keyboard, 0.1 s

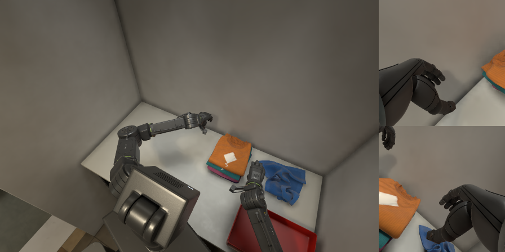R 278 857 413, 19 87 46, 32 -50 81, 55, tips 12 6 104, 18 73 106, 3 73 105, -10 73 102, -23 75 92. L 93 892 725, 16 97 20, -60 25 -76, 44, tips 12 -11 104, 18 -68 105, 3 -68 105, -10 -69 102, -23 -70 92. Base. Camera 1069, -1 78 62, 100 1 0

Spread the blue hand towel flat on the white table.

B -3 -4 -3.3
